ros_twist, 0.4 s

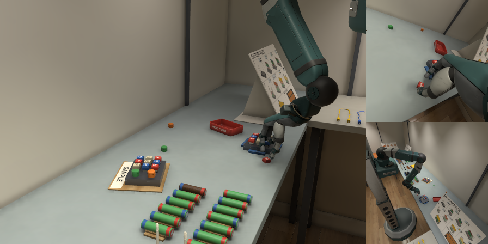R 316 -113 34, 17 15 -97, 70 -72 1, 19, tips 15 23 125, 15 70 126, 6 44 74. Base. Camera 163 833 426, 39 -87 -31, -91 -41 1

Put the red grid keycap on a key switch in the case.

twist: {linear: {x: 0.001, y: 0.000, z: -0.037}, angular: {x: 0.03, y: -0.01, z: -0.02}}
gripper: {position: 0.019}
thumb: {thumb_x: 0.000, thumb_y: 0.000, thumb_z: 0.000}
index: {index_x: 0.000, index_y: 0.000, index_z: 0.000}
middle: {middle_x: 0.000, middle_y: 0.000, middle_z: 0.000}
cmd_vel: {linear: {x: 0.000, y: 0.000}, angular: {z: 0.000}}
